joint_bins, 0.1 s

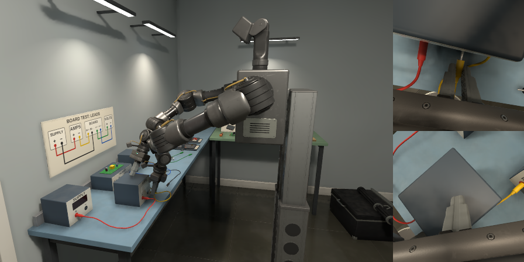R joints 82 6 -122 59 -24 8 93, 671 -9 135, 28 46 -84, 86 -50 1, 0. L joints 63 -4 -96 58 -61 -35 144, 556 -13 44, 29 0 -96, -1 -100 0, 11. Torso joints 881. Base. Camera 75 1040 630, 22 -95 -22, -97 -23 -1

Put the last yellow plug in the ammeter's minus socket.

128 128 128 128 128 128 128 0 128 128 128 127 128 128 127 0 128 128 128 128
